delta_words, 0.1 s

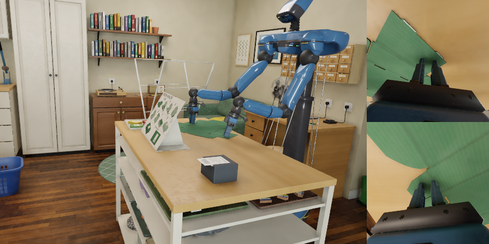R 87 464 2059, 0 100 0, 53 0 -85, 20. L 297 460 1718, -28 96 0, -2 0 -100, 20. Base. Camera 1309, 1 22 98, 100 -5 0

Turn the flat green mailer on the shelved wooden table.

R down 3 near 20 ccw 5 open 1 L right 31 down 6 away 1 ccw 5 tipright 2 open 1 B500500500
